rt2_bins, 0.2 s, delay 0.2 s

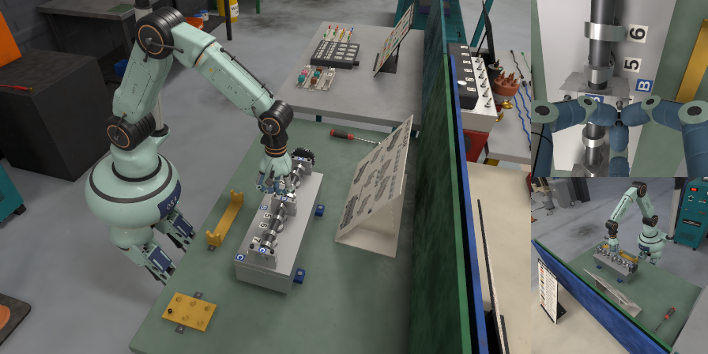R 467 -31 199, -1 -1 -100, -93 37 1, 5, tips 0 -11 132, 9 5 132, -9 4 132. Base. Camera 714 -770 945, -26 70 -66, 94 33 -2

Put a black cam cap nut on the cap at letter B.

0 128 128 127 129 128 130 255 128 128 128 128 128 128 128 128 128 128 128 128
